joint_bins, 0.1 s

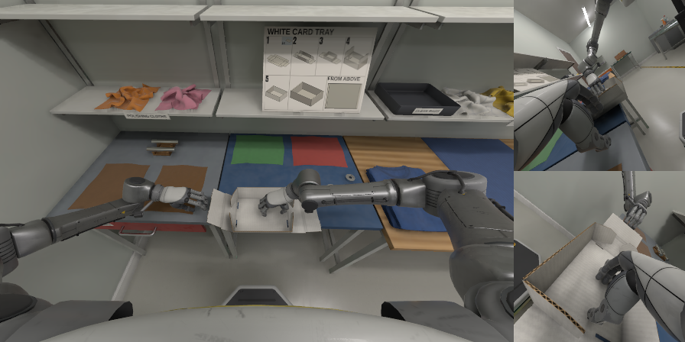R joints 50 49 -86 115 63 -34 -14, 470 -72 18, 0 0 -100, 0 100 0, 59, tips 12 13 134, 25 89 135, 6 88 135, -11 89 132. L joints 24 64 -63 85 -27 54 59, 466 247 63, 0 -51 -86, 0 86 -51, 53, tips 13 -16 134, 25 -85 136, 7 -86 135, -11 -86 131. Torso joints 795. Base. Head 0 50. Camera 129 2 709, 64 0 -77, 0 -100 0

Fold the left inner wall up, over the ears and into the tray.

128 128 128 128 128 128 128 108 128 128 128 128 128 128 128 128 128 128 128 128 128 128 128 128 128 128 128 131 128 128 128 128 128 128 128 128 128 128 128 128 128 128 128 128 128 128
